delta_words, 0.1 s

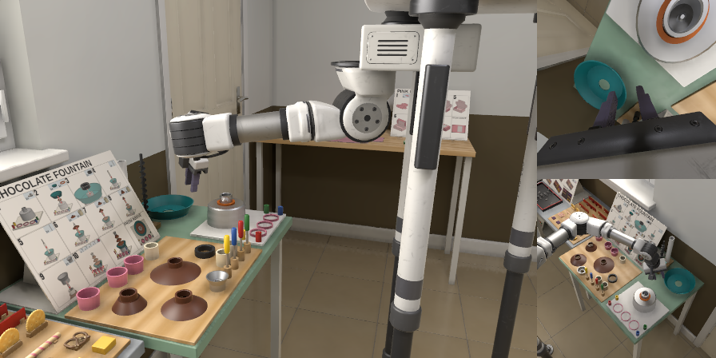R -250 430 1352, -18 95 25, 52 31 -79, 33. Base. Camera 562, 0 29 96, 100 0 0

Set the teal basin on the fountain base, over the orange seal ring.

R left 23 down 33 away 7 tipaway 6 ccw 5 tipleft 4 close 9
